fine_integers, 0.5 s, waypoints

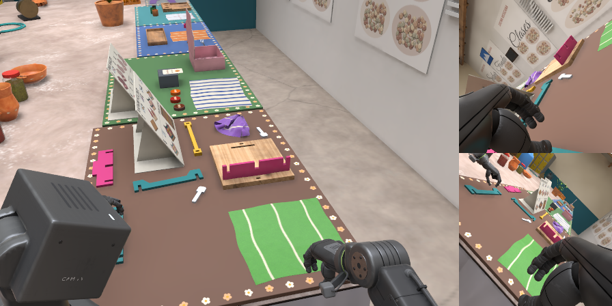R 472 -191 230, 10 15 -98, 57 80 18, 26, tips 12 20 104, 20 59 105, 5 59 105, -8 34 55, -18 33 50. L 494 456 70, 45 0 -89, -89 -1 -45, 23, tips 12 -22 104, 20 -57 105, 5 -58 105, -8 -34 55, -18 -33 50. Base. Camera -67 -355 851, 70 48 -52, 55 -83 -2
47212,-19055,22955,9294,29368,2649,2625,1248,1981,10402,1975,5871,10514,529,5861,10543,-847,3412,5517,-1810,3305,4982,49431,45560,7021,-19747,19500,-4631,2301,1225,-2185,10410,2005,-5720,10503,509,-5773,10495,-842,-3360,5547,-1813,-3316,4979,0,0,0

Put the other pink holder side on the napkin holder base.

47213,-19069,22963,9291,29364,2640,2652,1258,1960,10404,1978,5876,10512,530,5817,10543,-852,3422,5462,-1794,3319,4973,49417,45696,5333,-19766,19423,-4585,2412,1226,-2146,10411,2011,-5743,10508,506,-5817,10455,-848,-3392,5512,-1785,-3334,4962,-4,0,-1
